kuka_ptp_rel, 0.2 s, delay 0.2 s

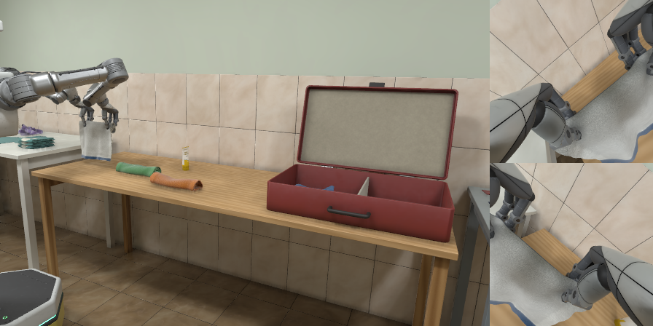R joints 96 53 -102 115 53 -59 93, 676 -99 248, 0 0 -100, 100 10 0, 8, tips 15 33 135, 27 57 137, 6 57 137, -11 53 132. L joints 89 51 -91 114 52 -67 88, 676 81 248, 0 1 -100, -99 10 0, 7, tips 15 -31 135, 26 -54 136, 9 -55 137, -12 -54 132. Torso joints 741. Base. Camera -894 -1730 518, 88 42 -22, 43 -90 3

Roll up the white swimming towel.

R: PTP_REL {A1 -0.04, A2 -2.15, A3 0.08, A4 -5.98, A5 2.59, A6 2.13, A7 -3.90}
R: GRIP(0.0)
L: PTP_REL {A1 0.87, A2 -2.13, A3 -0.79, A4 -6.25, A5 2.23, A6 2.76, A7 -3.49}
L: GRIP(0.0)
